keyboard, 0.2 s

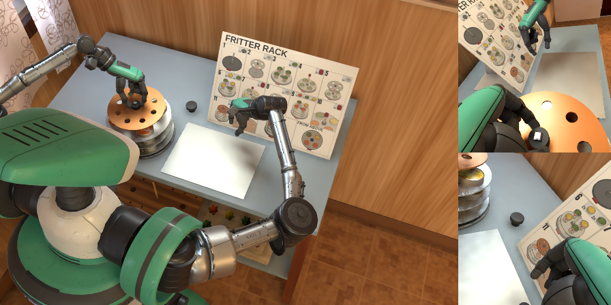R 5 1120 863, -24 97 -10, -36 0 93, 20, tips 15 22 124, 15 71 126, 7 43 74, -10 40 66, -22 40 59. L -292 1061 908, 7 92 -39, -99 0 -17, 12, tips 15 -27 124, 15 -65 125, 6 -44 63, -10 -43 56, -22 -42 51. Base. Camera 1213, -1 83 56, 100 1 0

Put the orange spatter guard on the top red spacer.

R> x1 L> d1 f5 s1 x12 thumb -1 9 2 index -2 -9 3
